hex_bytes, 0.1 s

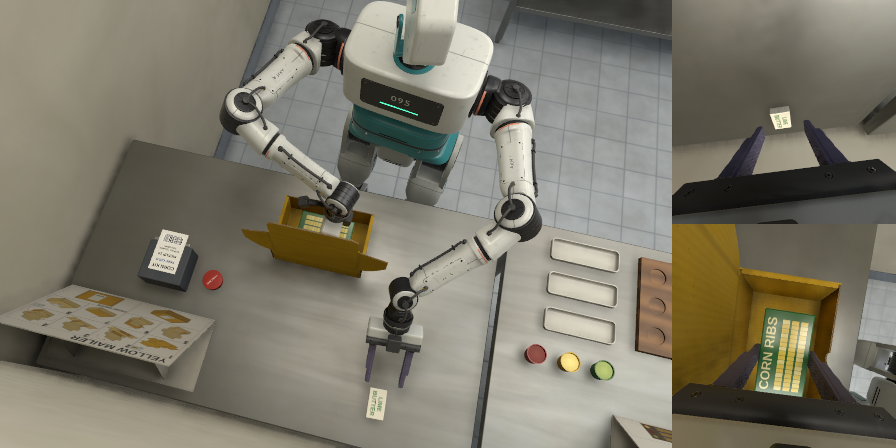R -22 1356 494, -17 98 4, 24 0 97, 85. L 128 1356 102, -12 74 -66, 98 0 -18, 73. Base. Camera 2272, 0 93 35, 100 0 0

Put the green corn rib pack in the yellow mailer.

7E58058A58008008006AF8008008008008008006E9800800800
